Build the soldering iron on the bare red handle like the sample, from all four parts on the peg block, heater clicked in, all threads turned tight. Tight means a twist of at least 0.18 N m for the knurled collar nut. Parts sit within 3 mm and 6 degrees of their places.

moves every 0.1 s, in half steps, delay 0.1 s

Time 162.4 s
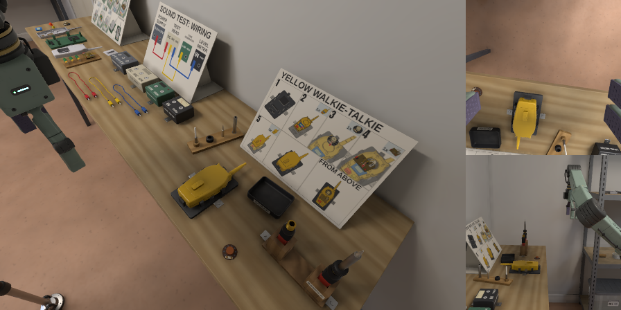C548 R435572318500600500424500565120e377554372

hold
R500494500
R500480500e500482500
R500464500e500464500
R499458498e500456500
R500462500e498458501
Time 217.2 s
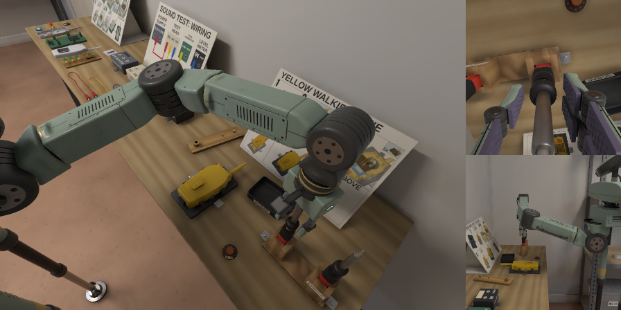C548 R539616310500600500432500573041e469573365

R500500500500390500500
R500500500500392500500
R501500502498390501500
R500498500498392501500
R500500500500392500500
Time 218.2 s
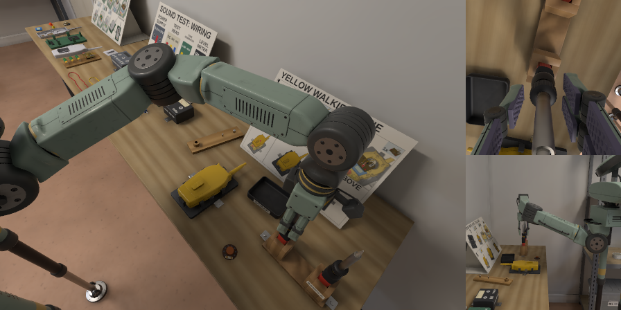C548 R539616311500600500463500407041e466564363

R500500500500392500500
R500500500500390500500e499492498
R500500500500390500500e501506502
R500500500500394500500
R500500500500392500500e499494498
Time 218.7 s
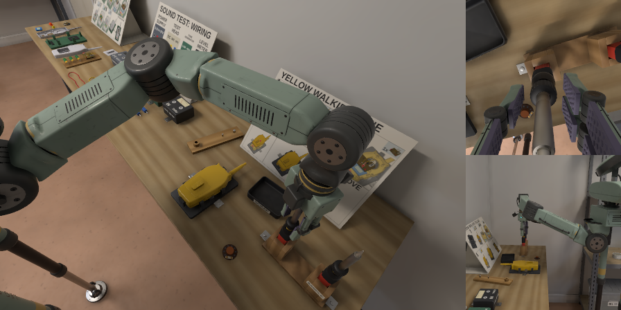C548 R539616310500600500558500418041e466563363

R500498500500390500500e500500500
R499500498500390500500e503506500
R500502500500392500500
R500500500500394500500
R500498500500396500500
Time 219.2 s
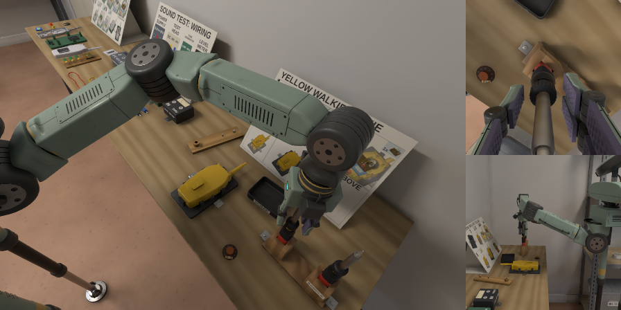C548 R539616311500600500600500506041e465562363

R500500500498424501500
R500500500498454501500
R500500500500480500500
R500500500500494500500
hold
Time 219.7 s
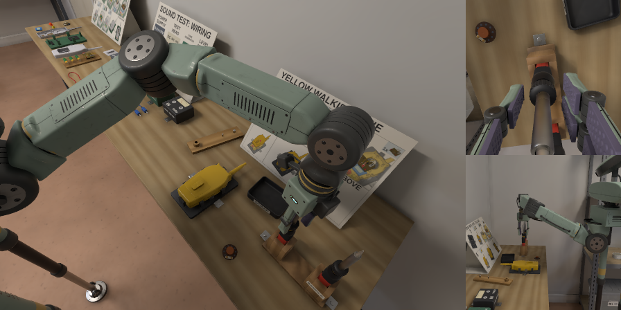C548 R539616310500600500585500553041e465559362

R500500500500500500460
hold
hold
hold
hold
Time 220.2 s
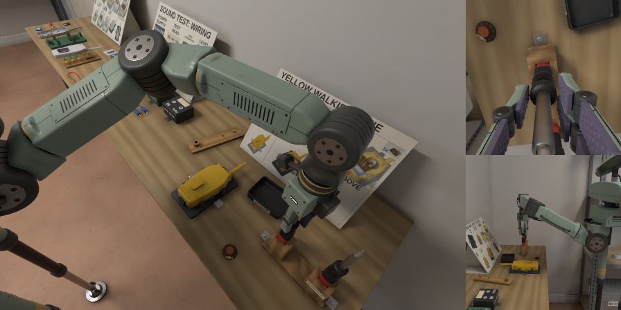C548 R539616310500600500584500554027e465559362

hold
R500500500500508500500
R500500500500546500500
R500500500500588500500
R500500500500608500500
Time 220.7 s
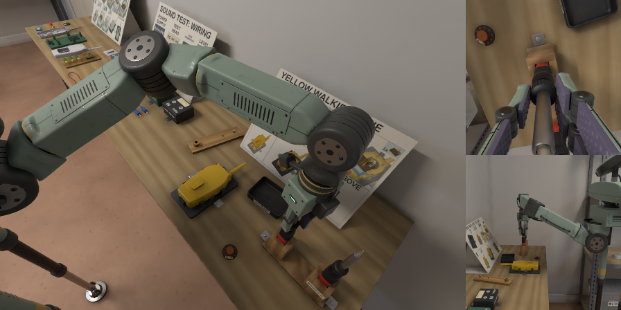C548 R539616310500600500594500533026e465561362

R500500500500612500500
R500500500500614500500
R500500500500614500500
R500500500500612500500
R500500500500610500500
